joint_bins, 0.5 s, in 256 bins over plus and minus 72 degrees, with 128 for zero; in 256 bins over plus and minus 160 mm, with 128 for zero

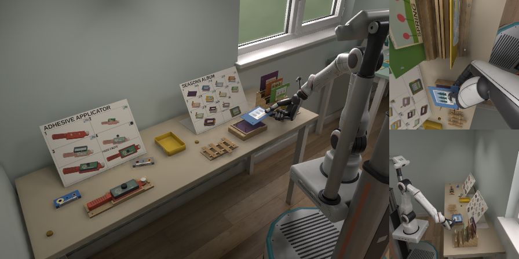R joints 13 0 131 34 65 43, 520 117 89, 32 93 -21, -4 -21 -98, 0, tips 21 56 176, 23 75 179, 9 63 89, -14 61 80, -31 60 72. Torso joints 378. Base. Camera -716 944 924, 80 -25 -54, -32 -95 -4

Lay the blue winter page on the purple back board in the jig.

124 126 130 130 127 133 0 128 128 128 128 128 128 128 128 128 128 128 128 128 128 128 128 128 128 128
